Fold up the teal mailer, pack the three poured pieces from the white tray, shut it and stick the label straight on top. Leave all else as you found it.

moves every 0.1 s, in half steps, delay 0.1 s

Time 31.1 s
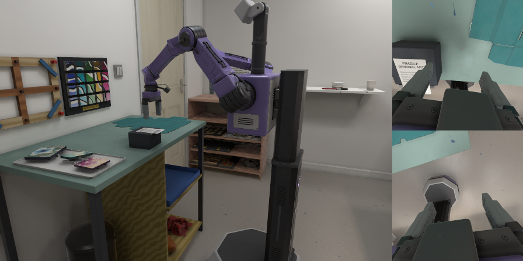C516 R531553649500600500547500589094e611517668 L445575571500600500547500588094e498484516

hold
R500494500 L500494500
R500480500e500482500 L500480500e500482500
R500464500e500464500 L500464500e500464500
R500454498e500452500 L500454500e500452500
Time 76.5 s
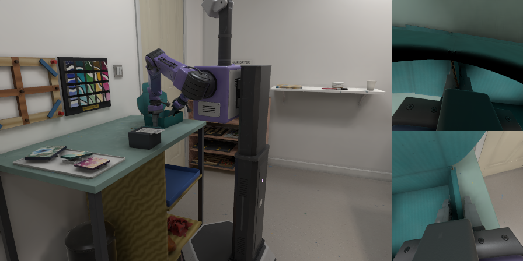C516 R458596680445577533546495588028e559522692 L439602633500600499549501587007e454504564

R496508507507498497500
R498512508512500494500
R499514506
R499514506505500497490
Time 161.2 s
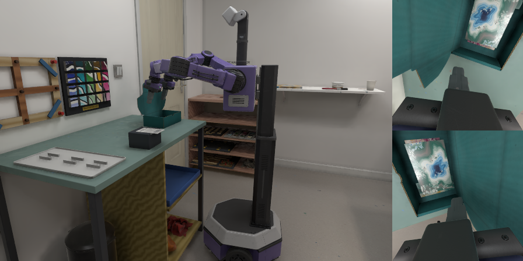C516 R446566671471595511412469535000e521498724 L430566631471595511589531465000e482512549

hold
hold
R539488482486498499500 L496472499
R585472470474498498540 L493442496500500500540
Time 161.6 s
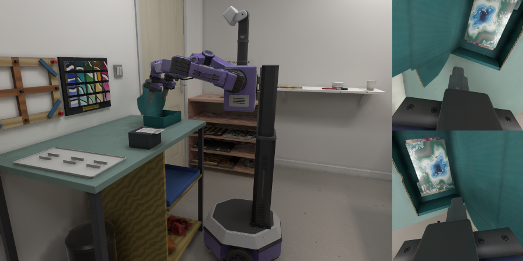C516 R446565671470595511412468535000e521498724 L430565631471595511588531465000e482512549

R617460481466498498540e568488589 L485424493503502497540
R621464511464498498540e585508607 L478434489508502492532
R598476555462496498517e601538625 L469456485518504482500
R568488589462496498500e614562624 L463476483527508471500
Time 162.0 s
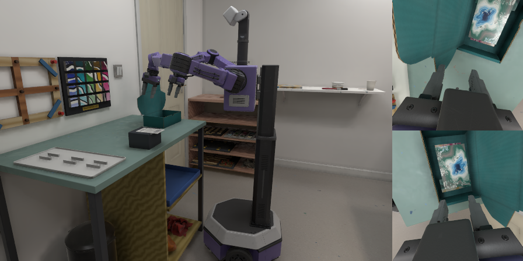C516 R464559669470595492411475539043e532496738 L428554629473595514589530465050e483508549

R524490610462496496500 L461490483533510464500
R485488613464496496500 L463496483535512461500
R441480599464496496500 L463500481537512461500
R408476580464498498500 L464504480537510463500
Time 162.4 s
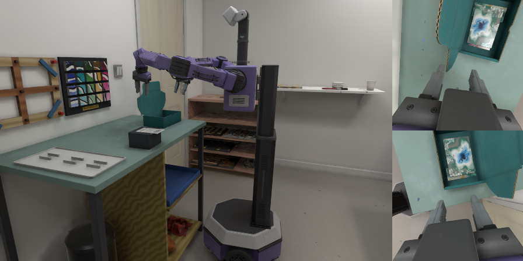C516 R471557687472591469410487541051e551508757 L421550627495594533592517464050e482512550

R389474565464498498500e458530488 L461506481535510463500
R391476555466498498500e445526479 L463506481533510464500
R426484537478498499500e457520482 L476504488522506476500
R467492517489500502500 L491502496510502490500
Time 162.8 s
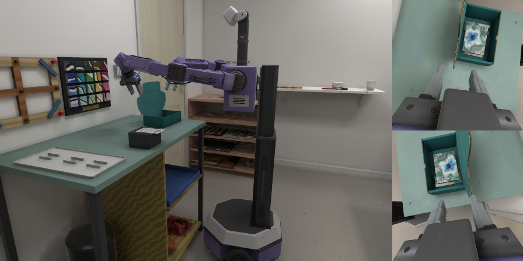C516 R453552700475581448409498541051e546514757 L414551623521582553592503460050e478519559

L500498498502500498500
hold
hold
hold
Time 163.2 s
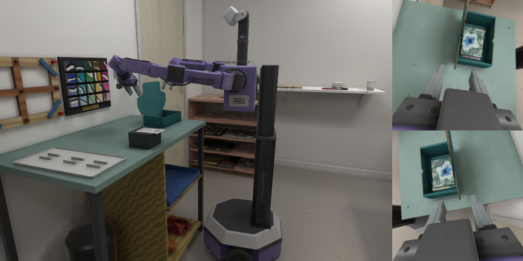C516 R449551702474579444409500541051e544515756 L413551622525579556591501459050e477520562

R498502502 L498502502
R498502502 L500500502
R498502502 L498502502
hold
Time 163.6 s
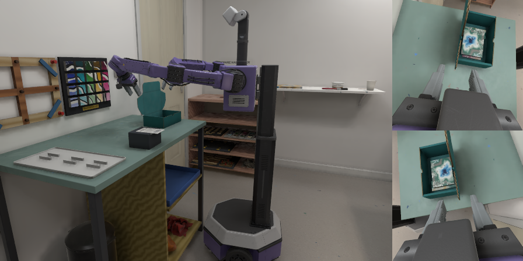C516 R449551703474579444409500541051e544515756 L413551622525579556591500459050e477520562

R498502502
hold
hold
hold
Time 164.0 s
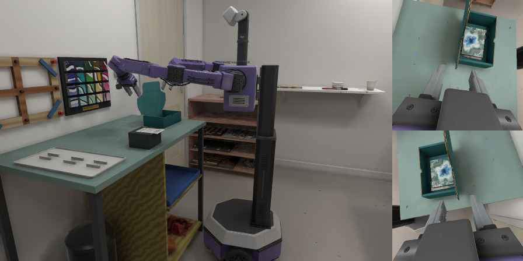C516 R448552703474579444409500541051e543516756 L412552623525579556591500459050e477520563

R496526474502502502500 L516526520502498502500
R493552451503504505500 L528552539503496505500e507528450
R489560448 L528560541
R489542465 L516542528
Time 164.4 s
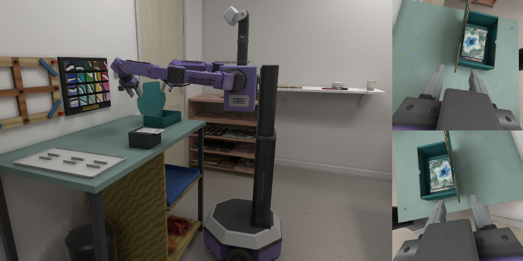C516 R448556699473579445409498542051e542516755 L415556626523579557592502460050e477522559

R493520484 L507520516
hold
hold
R502500500
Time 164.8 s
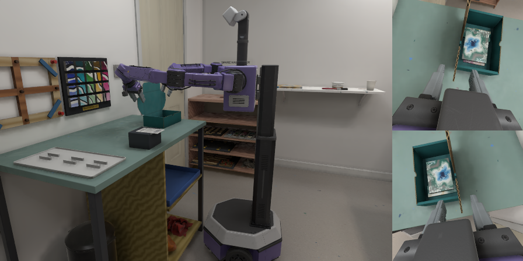C516 R446562694472579445410497543051e540518754 L417562630522579558592503461050e478525557

R500500500500500500460 L500500498500498500460
R500500500500500500460 L500500500500498500460
R500500500500500500460 L500500500500500500467
R500500500500500500485
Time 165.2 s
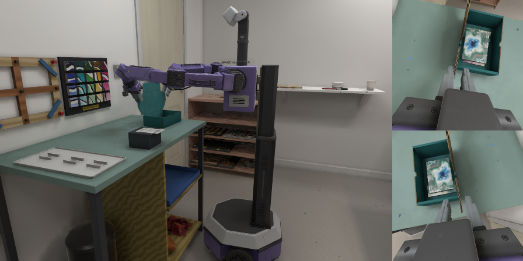C516 R446562694472579445410497543015e540518754 L417562630522579558592503461010e478525557

hold
hold
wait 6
R502498498 L502496498
R504498499
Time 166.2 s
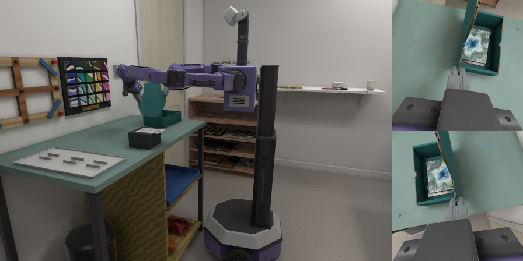C516 R446562694472579445410497543002e540518754 L417562630522579558592503461002e478525557

hold
hold
hold
hold
R507500495500522500500 L507498497500480500500
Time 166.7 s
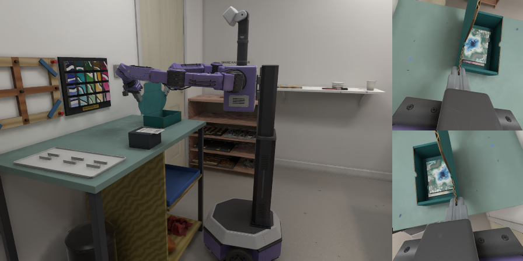C516 R447562694471579445410497543002e541518755 L417562630522579558592503461002e478525556

R514500491500544500500 L515498495502456500500
R522498484500570500500e544464516 L526498494502432498500
R524498477498584500500 L534498493502416498500e555490391
R520500474498588500500 L533498499502410498500
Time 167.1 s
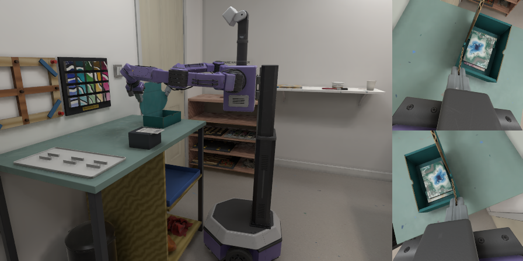C516 R448562693459578454423497564002e546514757 L419562629508578562599503484002e482524545

R516502473498586500500 L530500505502412498500
R512502474500584500500 L528502510502416498500
R510504472500584502500 L529502515504418501500
R507504471501584506500 L531502515506420501500
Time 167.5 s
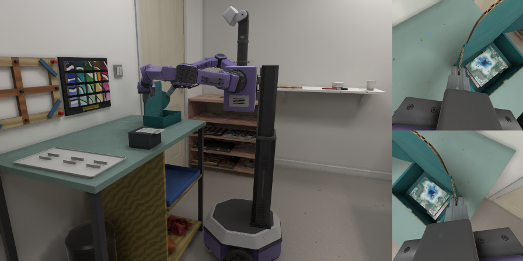C516 R452562688439577482470498595002e547501752 L425562630472577557591502541002e491519531

R507504469500584510500 L531504515509420506500
R507508467500580516500e434438376 L531508515512422509500
R511512468502570527500e441452372 L532512513518432518500
R517518469506556536500e448464367 L531518507522444528500
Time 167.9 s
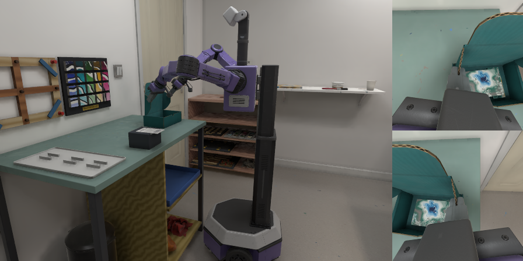C516 R454562682434573518524499597002e536486733 L431563632443573538557502582002e491511534

R524528475512534546500e459478372 L533526497527466537500
R529532480518514547500e463496389 L533530491525486543500
R526530485516502536500e458530452 L525526491519498533500
R516520491509500523500e451566518 L515518495512500521500
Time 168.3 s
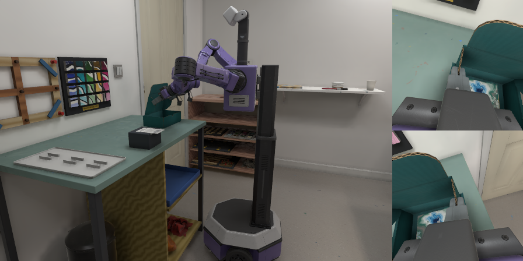C516 R458567677424551540548503588002e528481709 L437567632419550531534497594002e489514535

R509518486505496513500e443610573 L508512500506500512500
R507518477502494511500e441672608 L506510501504500511500
R505514489502496511500e460724622 L506510501504502509500
R501510506504500509500e488714606 L508510502504504509500
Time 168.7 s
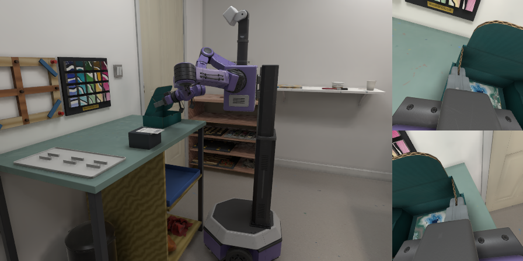C516 R461569675418537543547504588002e518499717 L439569631413538532533495594002e489520534

R501510513506500510500e506650565 L511510505502504511500
R505512507506500512500e508602526 L512510503503502513500e495508505
R508516500506500518500e510606510 L512516501507500516500e490512510
R509520496510500521500e515616505 L513520499510502521500e479470540
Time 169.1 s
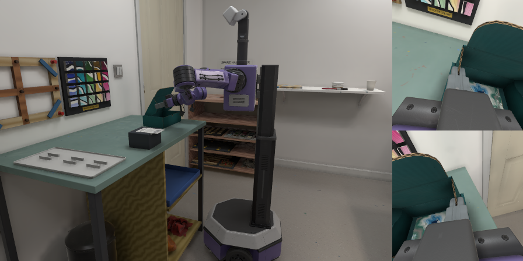C516 R461571675415530544547505588002e516529731 L441571631411530534534495594002e488523534

R509516498507500516500e514582501 L509514498507502516500e480454545
R506510499505500507500 Le489460530
hold
L500500500
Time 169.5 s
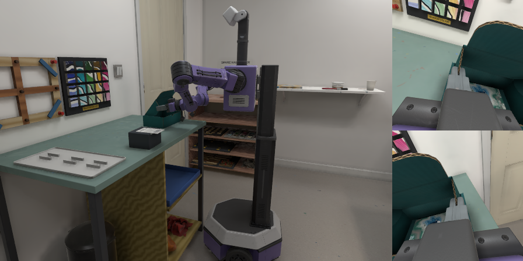C516 R463574675413519545547506588002e518545732 L442574630409518536535494593002e485518540

R500502500
R500502500500500500520
hold
hold
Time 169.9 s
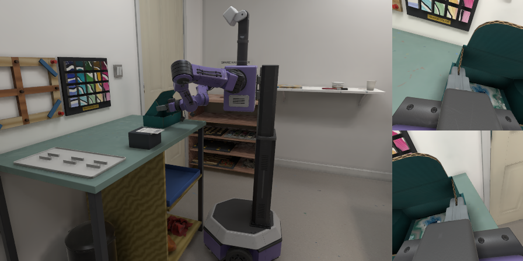C516 R463574675413519545547506588010e518545732 L442574630409519536536494593002e485517541

hold
hold
R511498496
R523494489e513546499
R537492480e524578495
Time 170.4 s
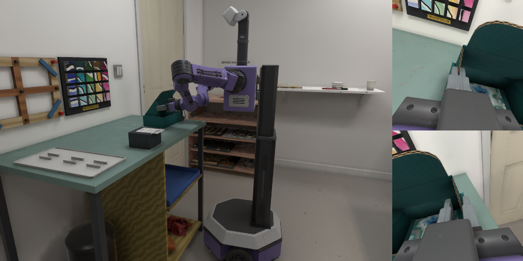C516 R463574675413519545547506588022e519546731 L442574630409519536536494593002e485517540

R543488483499498494500e536590496
R542474514489494467500e548562525
R537456547483488439500e550512560
R530438558492478426500e532438577
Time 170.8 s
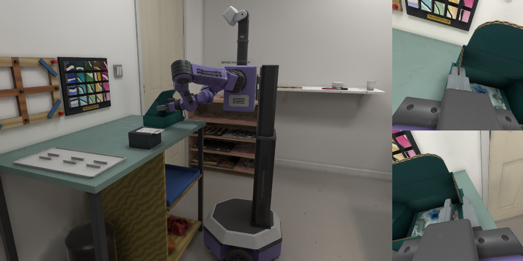C516 R471571672414527544546504588022e525560732 L442574630409519536536494593002e485517541

R523428544510464430500e515384571
R514422522527452436500e503356552
R507422506540444441500e499366531
R499422496545440445500e494380509 Le500498502
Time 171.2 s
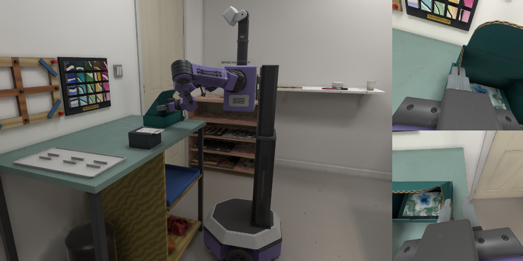C516 R475559681427562529525484595022e529544745 L442574630409519536536494593002e485517540

R492424488547438447524e486402489
R479428475546438451500e476412470
R463438463547436457500e466422449
R441460446547436465500e453452434
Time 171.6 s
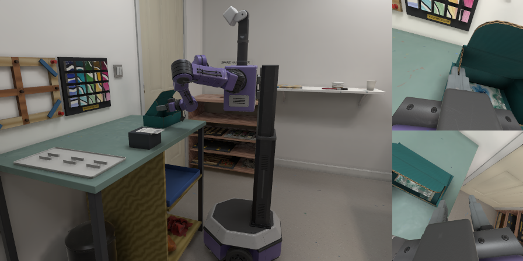C516 R474545679441577524477456587046e527524744 L442574630409519536536494593002e485517541

R425484434545436475500e446484422
R414502425544436479500e443510415
R418512428539438482500
R453530446527458490500
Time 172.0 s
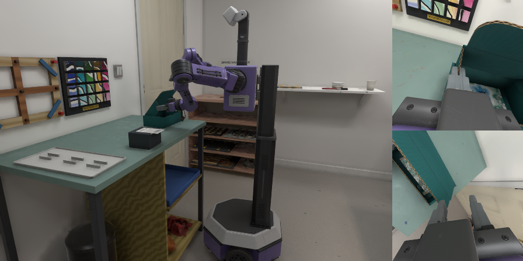C516 R461540668447581525437443553046e517518730 L442574630409519536536494593002e485517541

R492548470
R522560484e497536503
R527560490500498502500e500534508
R523564491e499538504
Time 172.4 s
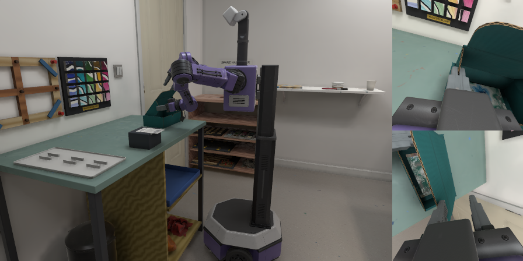C516 R457547660447581525426441534046e513523723 L442574630409519536536494593002e485517541

R511568496e501540506
R502564500e501546504 Le502498500
R495556503
R495540503
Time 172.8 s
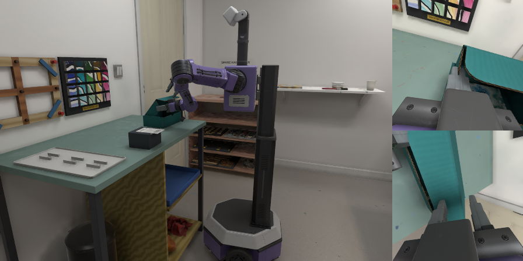C516 R460557659446581524426441533045e513530724 L442574630409518536536494593002e485517541

hold
R504494501
R506476499 L500498500500500498520
R506476499
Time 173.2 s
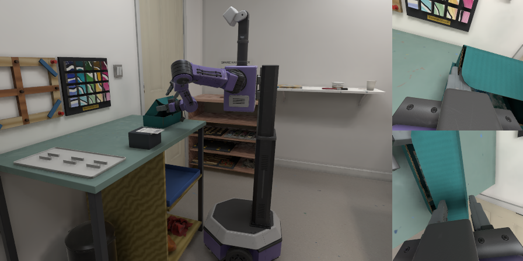C516 R459561659446581524426441533045e513532724 L442574630409518536536494593002e485517541

R502486500
hold
hold
L511498496
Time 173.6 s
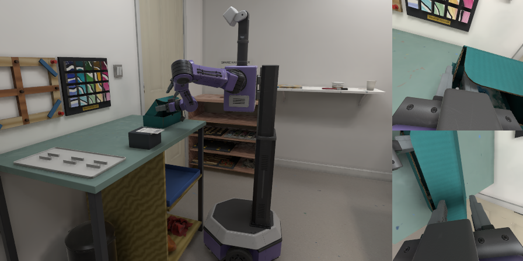C516 R460557659447581524426441533046e513529724 L442574630409518536536494593022e485517541

L525496491
L538492484
L540492478497500495500
L507494461481504473500e551464440
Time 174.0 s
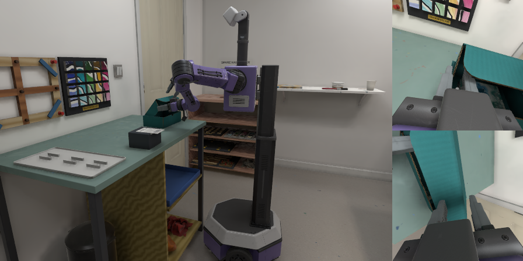C516 R460558659447581524426441533046e513529724 L446573629409519536536494593022e486517539

L470498442466510449500e586448411
L446496447458522441500e590438420
Re498508498 L441494470457540447500e564424469
R500502500 L440492493458550458478e533394526
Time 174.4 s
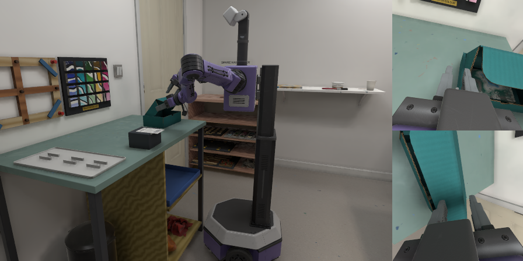C516 R460558659447581524426441533046e513529724 L443573619419547535540501591022e499510525

R500506500 L445490508464548469500e510388564
R502508500 L456490515470544479500e499396586
R504510499 L462490516473540484500e489434575
R505510497 L461492518471542485500e473486549
